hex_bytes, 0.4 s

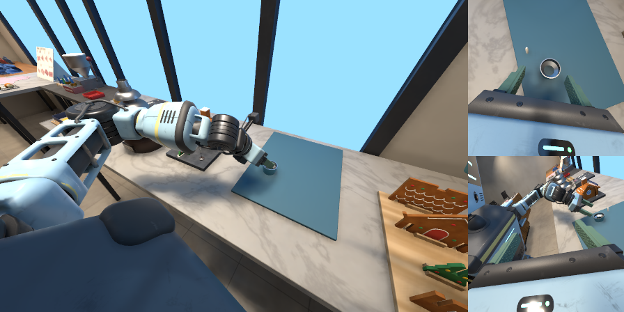R 293 123 93, -90 18 40, 44 28 85, 110. L 94 348 407, 57 72 40, 57 0 -82, 79. Base. Camera 434, 0 64 77, 100 0 0

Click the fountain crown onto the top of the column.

8008008008008008000007DF89A8A07EC7FC81B480800800800
